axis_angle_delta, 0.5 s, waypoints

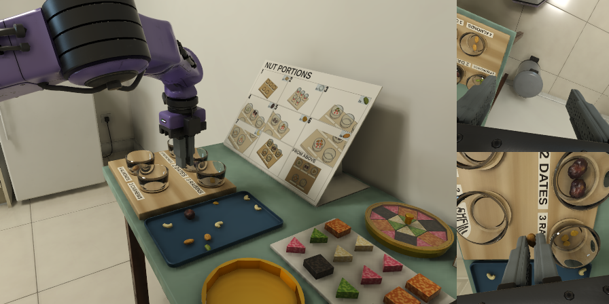R 540 -215 83, 1 -1 -100, 100 -3 1, 11. L 492 109 303, 0 0 -100, 0 100 0, 94. Base. Camera 138 -781 413, 63 66 -41, 73 -68 3

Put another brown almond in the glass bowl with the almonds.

right position: -3.8 13.9 -0.1; rotation: 0.43 0.01 0.90 0.7; gripper: 0.9
left position: 0.0 0.0 0.0
base: 0.0 0.0 0.0
